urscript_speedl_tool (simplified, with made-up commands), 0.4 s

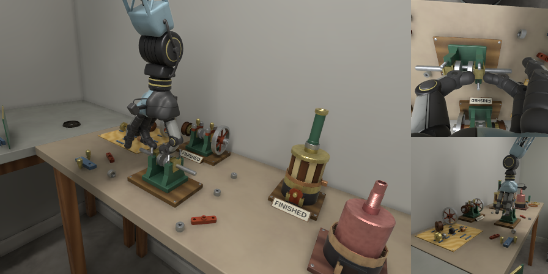R -113 290 614, -2 100 0, -82 -1 57, 15, tips 0 -21 158, 30 95 176, 0 17 160, -30 95 176. Base. Camera 1253, 3 36 93, 100 -9 0

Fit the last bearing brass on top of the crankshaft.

speedl(in_tool([0.000, 0.000, 0.000, 0.00, 0.00, 0.00]), a=5)
rq_move(221)
set_thumb([0.000, -0.013, 0.002])
set_index([0.000, 0.018, -0.009])
set_middle([0.000, 0.020, 0.004])
set_ring([0.000, 0.022, -0.010])
set_base([0.000, 0.000, 0.000])
